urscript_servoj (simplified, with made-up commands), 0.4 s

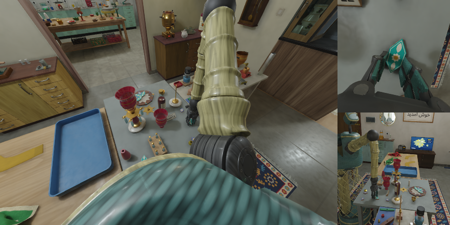R joints 134 45 -34 123 2 5 -23, 349 -607 28, 0 -1 -100, -54 -84 0, 40. Torso joints 831. Base. Head -48 49. Camera 102 -59 817, 44 -48 -76, -74 -67 0
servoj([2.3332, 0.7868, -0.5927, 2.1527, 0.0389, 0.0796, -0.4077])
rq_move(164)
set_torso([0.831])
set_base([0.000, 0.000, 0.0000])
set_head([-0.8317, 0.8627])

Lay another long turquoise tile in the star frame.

servoj([2.3542, 0.7683, -0.6043, 2.1650, 0.0399, 0.0691, -0.4053])
rq_move(187)
set_base([0.000, 0.000, -0.0005])
